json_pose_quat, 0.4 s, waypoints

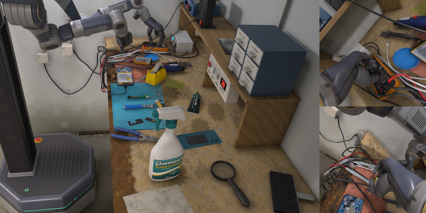R 424 185 67, 17 -2 -98, 10 99 0, 8, tips 18 31 107, 18 63 108, 7 43 74, -10 40 66, -21 39 59. L 614 335 51, 5 -2 -100, -94 34 -5, 24, tips 15 -27 124, 23 -66 125, 6 -67 125, -10 -40 67, -22 -39 60. Base. Camera 326 -1208 754, 18 79 -59, 98 -16 8
{"right": {"position": [0.424, 0.185, 0.067], "rotation": [0.088, 0.052, 0.995, -0.005], "gripper": 0.008, "thumb": [0.018, 0.031, 0.107], "index": [0.018, 0.063, 0.108], "middle": [0.007, 0.043, 0.074], "ring": [-0.010, 0.040, 0.066], "little": [-0.021, 0.039, 0.059]}, "left": {"position": [0.614, 0.335, 0.051], "rotation": [0.017, -0.572, 0.820, -0.021], "gripper": 0.024, "thumb": [0.015, -0.027, 0.124], "index": [0.023, -0.066, 0.125], "middle": [0.006, -0.067, 0.125], "ring": [-0.010, -0.040, 0.067], "little": [-0.022, -0.039, 0.060]}, "base": [0.000, 0.000, 0.000]}

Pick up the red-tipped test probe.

{"right": {"middle": [0.007, 0.044, 0.073]}, "left": {"position": [0.613, 0.335, 0.048], "rotation": [0.016, -0.572, 0.820, -0.021], "gripper": 0.010, "thumb": [0.015, -0.035, 0.124], "index": [0.023, -0.058, 0.125], "middle": [0.006, -0.060, 0.125], "ring": [-0.010, -0.041, 0.066], "little": [-0.021, -0.039, 0.059]}}
